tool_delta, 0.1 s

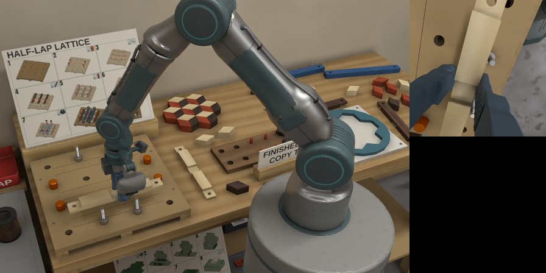R -196 975 1013, 1 100 1, 43 0 -90, 31. Base. Camera 1077, 1 60 80, 100 -2 0

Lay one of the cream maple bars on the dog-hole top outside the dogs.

R498500524500499500469 B500500500
